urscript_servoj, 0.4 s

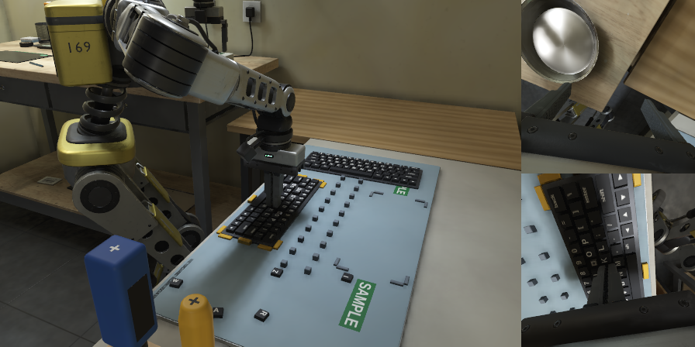R joints 76 92 -106 131 -110 68 -4, 263 -355 33, 0 0 -100, -73 69 0, 4. L joints 133 86 -114 135 -75 101 -70, 279 316 236, 0 0 -100, 87 -50 0, 110. Torso joints 372. Base. Camera -3 -1070 452, 29 86 -43, 95 -32 0
servoj([1.3205, 1.6056, -1.8415, 2.2833, -1.9211, 1.1791, -0.0651]) # right
rq_move(247) # right
servoj([2.3164, 1.5096, -1.9940, 2.3611, -1.3080, 1.7668, -1.2222]) # left
rq_move(0) # left
set_torso([0.372])
set_base([0.000, 0.000, 0.0000])

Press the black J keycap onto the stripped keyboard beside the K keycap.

servoj([1.3110, 1.5975, -1.8465, 2.2745, -1.9297, 1.1671, -0.0616]) # right
rq_move(255) # right
servoj([2.3161, 1.5085, -1.9942, 2.3605, -1.3078, 1.7664, -1.2219]) # left
set_base([0.000, 0.000, -0.0001])
